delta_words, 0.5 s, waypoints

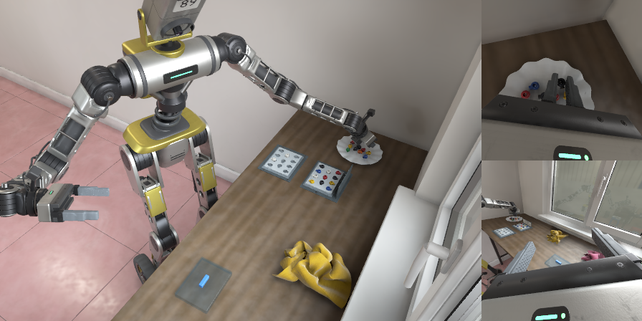R -310 726 639, 99 7 7, 9 -36 -93, 110. L 587 1037 1286, 61 73 32, 46 0 -89, 16. Base. Camera 1821, 3 67 74, 100 -4 0

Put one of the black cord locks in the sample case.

R right 0 L left 100 up 33 near 31 ccw 2 close 6 B500500500
